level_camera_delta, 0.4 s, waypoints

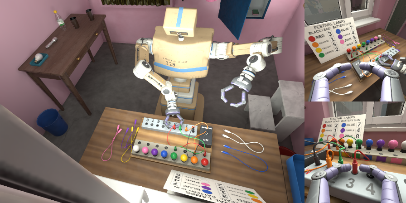R 36 984 528, 3 10 -99, -100 4 -3, 17, tips 0 -17 130, 0 16 131. L 297 749 519, -58 54 -60, -72 -1 69, 17, tips 0 17 130, 0 -16 131. Base. Camera 1048, -8 80 60, 99 10 0

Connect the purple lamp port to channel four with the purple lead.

R500499521517500501501t500500500i500500500 L500500500500500500501t500501500i500500499 B500500500
